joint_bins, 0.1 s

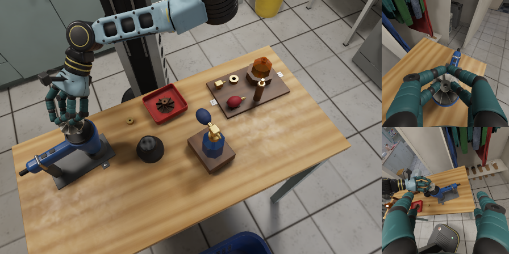R joints -6 61 42 132 100 -82 105, 415 -281 411, 58 56 -60, 44 -83 -34, 112, tips 19 -66 131, 19 66 131, -19 66 131, -19 -66 131. L joints 91 33 -102 115 -140 54 -21, 523 -21 240, 63 -40 -67, -54 -84 0, 0, tips 19 10 128, 19 -6 127, -19 -16 130, -19 17 131. Torso joints 821. Base. Camera 833 353 824, -46 -6 -89, -7 100 -4

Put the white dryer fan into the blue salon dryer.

128 128 128 128 128 128 128 255 128 128 128 128 128 128 128 128 128 128 128 128 127 128 127 127 126 127 128 1 128 128 128 128 128 128 128 128 128 128 128 128 128 128 128 128
